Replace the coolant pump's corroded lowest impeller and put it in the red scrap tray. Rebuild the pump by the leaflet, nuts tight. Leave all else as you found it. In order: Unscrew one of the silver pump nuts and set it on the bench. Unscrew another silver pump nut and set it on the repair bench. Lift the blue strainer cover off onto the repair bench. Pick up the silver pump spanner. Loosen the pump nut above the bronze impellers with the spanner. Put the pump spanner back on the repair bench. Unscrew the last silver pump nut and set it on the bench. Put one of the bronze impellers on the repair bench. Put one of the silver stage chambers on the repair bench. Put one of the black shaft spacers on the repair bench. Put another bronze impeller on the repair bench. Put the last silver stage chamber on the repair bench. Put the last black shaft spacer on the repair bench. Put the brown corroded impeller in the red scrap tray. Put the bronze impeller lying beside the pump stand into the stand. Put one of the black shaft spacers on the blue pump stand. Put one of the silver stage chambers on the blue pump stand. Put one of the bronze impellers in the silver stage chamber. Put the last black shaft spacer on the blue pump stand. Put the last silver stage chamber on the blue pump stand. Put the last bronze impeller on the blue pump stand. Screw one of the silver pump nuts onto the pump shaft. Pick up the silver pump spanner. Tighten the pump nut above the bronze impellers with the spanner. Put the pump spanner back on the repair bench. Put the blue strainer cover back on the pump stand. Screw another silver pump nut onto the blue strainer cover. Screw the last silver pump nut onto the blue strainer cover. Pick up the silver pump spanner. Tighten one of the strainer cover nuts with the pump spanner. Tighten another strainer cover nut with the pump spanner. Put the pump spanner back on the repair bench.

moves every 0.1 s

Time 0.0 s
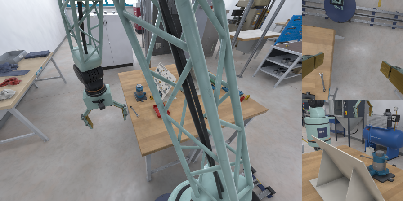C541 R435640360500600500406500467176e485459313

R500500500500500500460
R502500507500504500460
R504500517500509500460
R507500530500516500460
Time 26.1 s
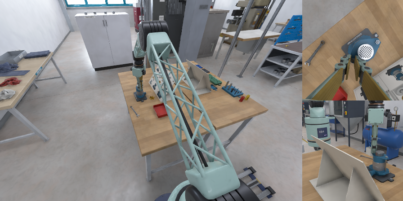C541 R471676499500600500537500593012e501533401

R500500500500461500500
R500500500500461500500
R500500500500461500500
R499500500500461500500
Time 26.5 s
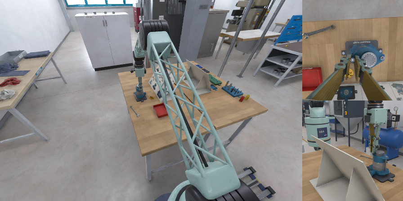C541 R471676499498600501478499598013e501532401

R499500500500460499500
R499500500499460498500
R499500500499460498500
R498500500499460499500
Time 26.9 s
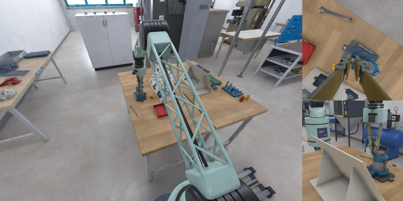C541 R472676499500600500426500567012e501532401

R498500499500460499500
R499500499500461500500
R499500499500462500500
R499500499499461500500
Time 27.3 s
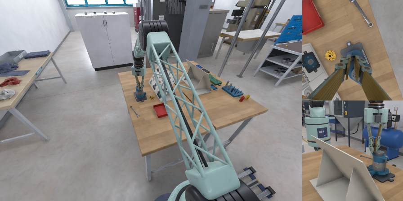C541 R471676499500600501402500521012e501533400

R499501499499461500500
R499501499500461500500
R499500499500461500500
R500501499499461500500
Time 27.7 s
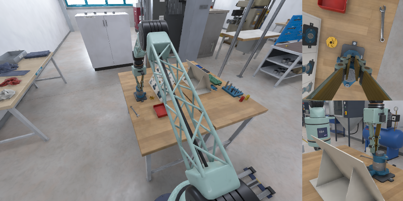C541 R471676499500600501411500454012e501532401

R500501499499461500500
R500501499500462500500
R500501499500462500500
R500500499500461500500
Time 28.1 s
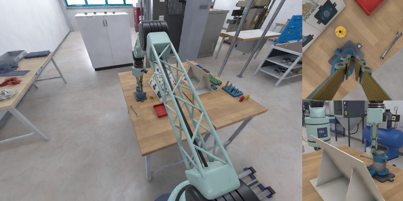C541 R471676499500600500452500412012e501533401

R500500499500461500500
R500501500500461500500
R500501500499461499500
R501500500500461499500
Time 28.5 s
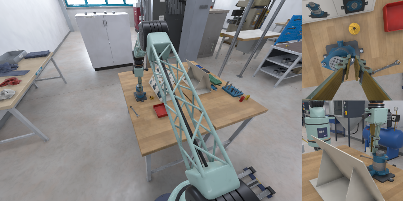C541 R471675499500600500510500400013e501533401

R500501500500461500500
R499501500499460499500
R499501500499460498500
R499501500500460499500
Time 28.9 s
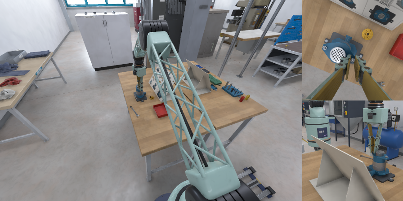C541 R471675499500600501565501424012e501532401

R499501500500461499500
R499501500499461500500
R499501500500464500500
R499501500500473500500
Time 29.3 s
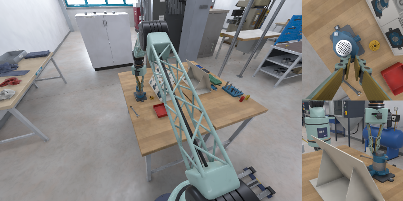C541 R471675499500600500596500470012e501533401

R499501500500483500500
hold
R499501500500498501510
R499501500500500500505
